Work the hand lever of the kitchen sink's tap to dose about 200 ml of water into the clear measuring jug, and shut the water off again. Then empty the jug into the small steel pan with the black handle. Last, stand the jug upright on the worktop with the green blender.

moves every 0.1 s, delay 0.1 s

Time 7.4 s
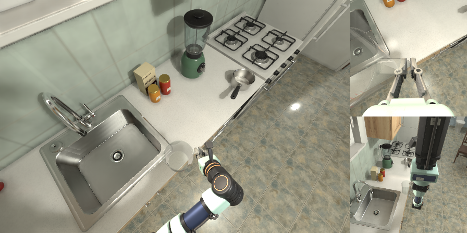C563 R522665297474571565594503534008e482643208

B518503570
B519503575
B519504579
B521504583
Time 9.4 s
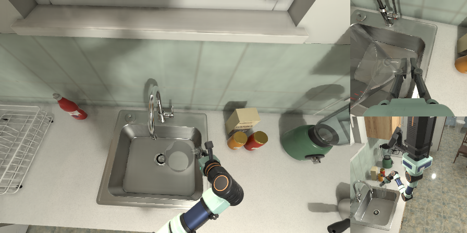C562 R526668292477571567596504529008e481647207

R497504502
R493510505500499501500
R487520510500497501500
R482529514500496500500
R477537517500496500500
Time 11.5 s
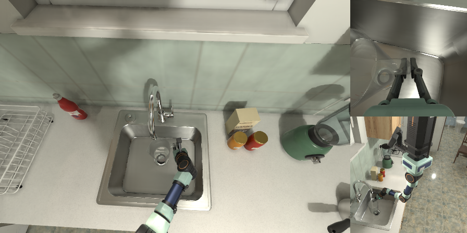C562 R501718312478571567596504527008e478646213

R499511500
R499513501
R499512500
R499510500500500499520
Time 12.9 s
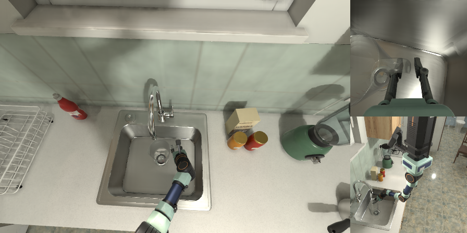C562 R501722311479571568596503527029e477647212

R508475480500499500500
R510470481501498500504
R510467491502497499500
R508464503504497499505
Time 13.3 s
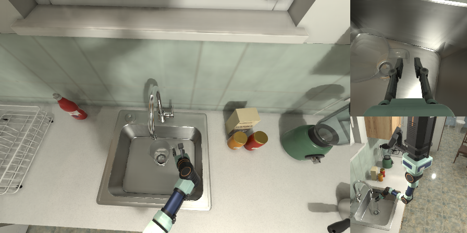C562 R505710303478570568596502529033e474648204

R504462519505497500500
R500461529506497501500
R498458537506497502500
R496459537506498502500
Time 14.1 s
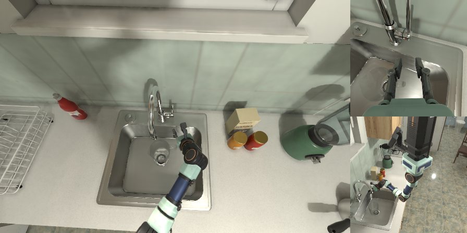C562 R503677328472558576594502534034e480645218

R493463529504500503500
R494468525503500503500
R496479516502500503500
R498486511
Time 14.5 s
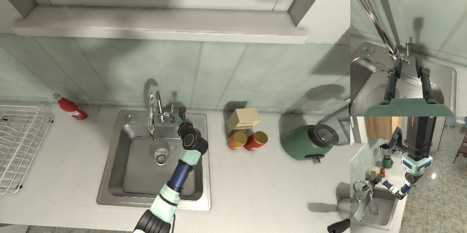C562 R500663338469554579594505534034e483642225

R499494504
R499497502501500500500
hold
R500500500
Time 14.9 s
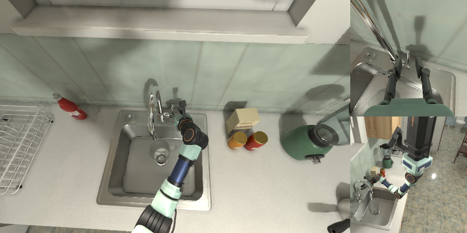C562 R500662340469553579594505534034e483642226

hold
hold
R498504503
R496507506500500500495
R494511511
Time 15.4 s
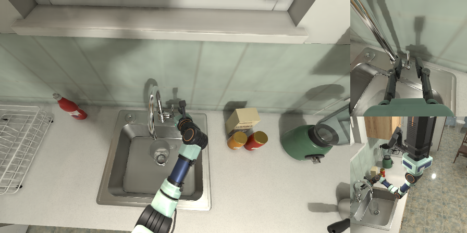C562 R499664341469553579594505534033e483642227

R494514514500500500492
R493513516
R494511515
R495508511
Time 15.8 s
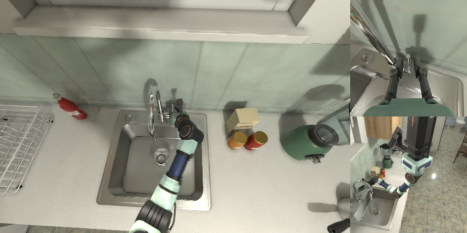C562 R496669348469553579594505534026e483640231

R497504507
hold
R500501501
R500501500500500500474
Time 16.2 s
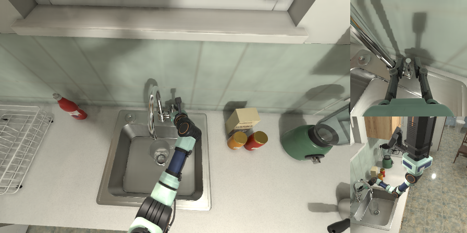C562 R496670349469553579594505534026e483639233

R500500500
hold
hold
hold
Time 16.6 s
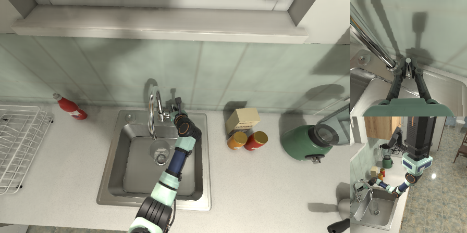C562 R496670349469553579594505534011e484639233

hold
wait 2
R500500495508501499500
R500500489516500499500
R499501486520500498500
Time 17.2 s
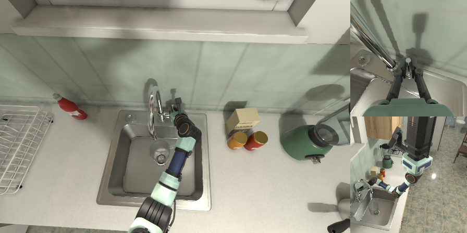C562 R496670347469543584594501534011e482641228

R499502486520500498500
R499503487519500499500
R499504487518500499500
R500503492510500499500
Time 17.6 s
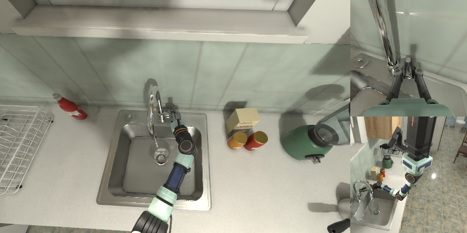C562 R495671342469517594594491533011e480644220

R500501496503500499500
hold
hold
hold
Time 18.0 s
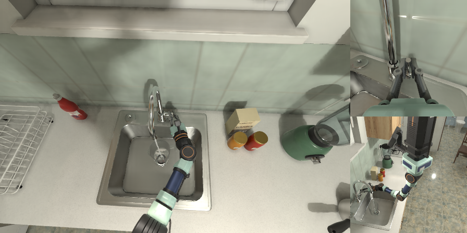C562 R495671341469515594594490532011e480645220

hold
hold
hold
hold
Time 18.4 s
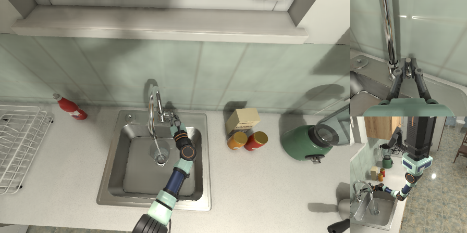C562 R495671341469515594594490532011e480645220

hold
hold
hold
hold
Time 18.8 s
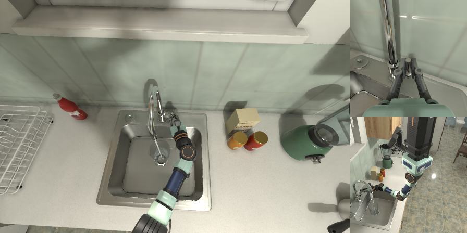C562 R495671341469515594594490532011e480645220

hold
hold
hold
hold
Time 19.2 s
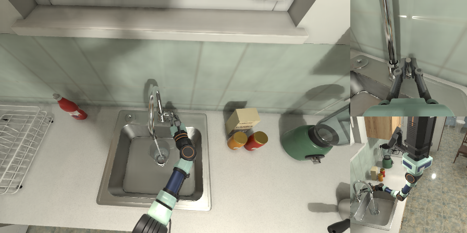C562 R495671341469515594594490532011e480645220

R500498504492500499500
R500497509484500500500
R501496514480500500500
R501497514481500501500
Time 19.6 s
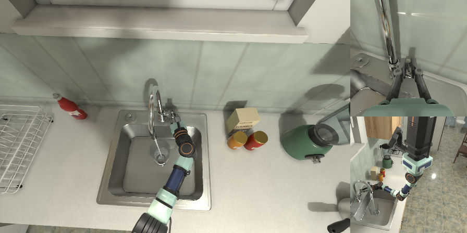C562 R495670343469529591594495534011e481643223

R501498515481500501500
R501499515481501501500
R501500513484501501500
R501500510488500500500
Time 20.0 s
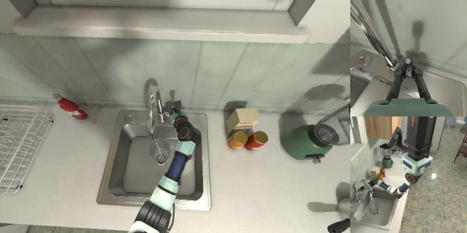C562 R496670349469554578594505533011e484639234

R501500506494500500500
hold
hold
hold
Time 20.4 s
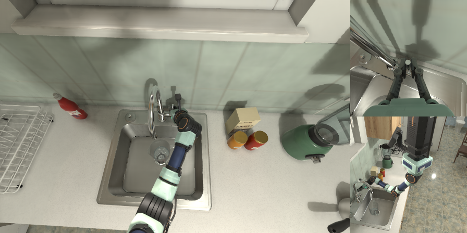C562 R496670349469560574594507533011e484638236

R501500502505500501500
R501500499510500501500
R500500494516500500500
R500500489518500499500
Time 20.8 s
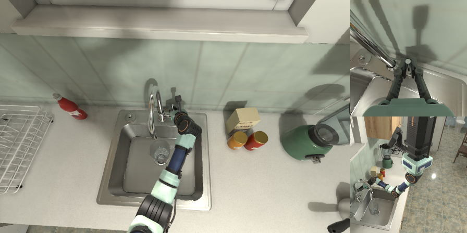C562 R496670348468549581594504534011e483640231

R499501486520500498500
R499502487519500498500
R499503486520500498500
R500504488518500499500
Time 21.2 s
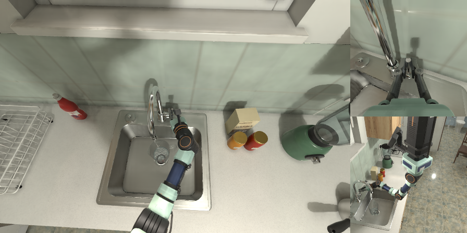C562 R495670343469524592594493533011e480644222

R500503491511500499500
hold
hold
hold
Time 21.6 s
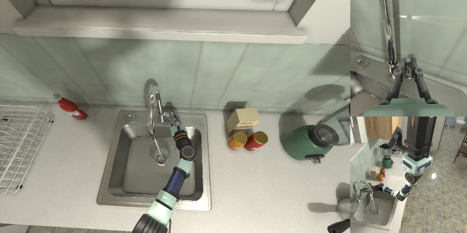C562 R495671341469515594594490532011e480645220

hold
hold
hold
hold
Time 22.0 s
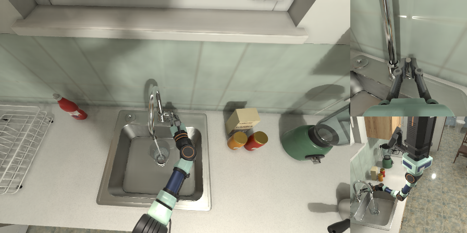C562 R495671341469515594594490532011e480645220

hold
hold
hold
hold
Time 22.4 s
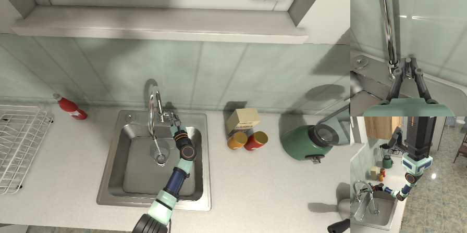C562 R495671341469515594594490532011e480645220

hold
hold
hold
hold
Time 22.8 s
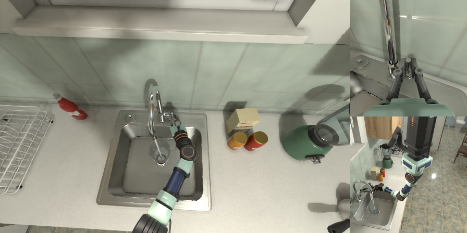C562 R495671341469515594594490532011e480645220

hold
R500500499499500499500
R500498504492500499500
R500497509484500500500
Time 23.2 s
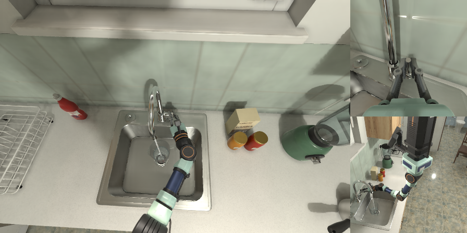C562 R495671341469519593594491533011e480644220

R501496514480500500500
R501497515481500501500
R501498515481500501500
R501499514481501501500
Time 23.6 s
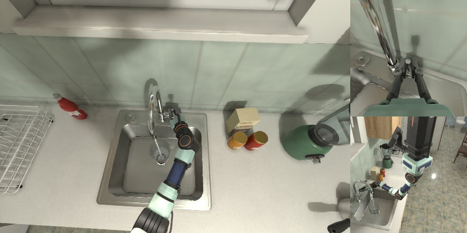C562 R496670346469542585594500534011e482641228

R501500513484501501500
R501500510489500500500
R501500506494500500500
hold
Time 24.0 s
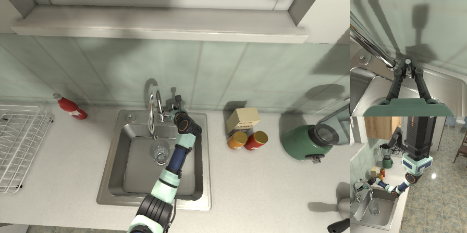C562 R496670349469560574594507533011e484638236

hold
R501499501500500500500
hold
hold
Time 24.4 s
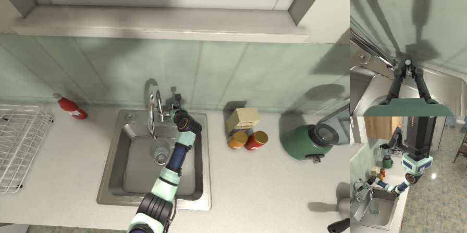C562 R496670349469560574594507533011e484638236

hold
R501500500
hold
hold
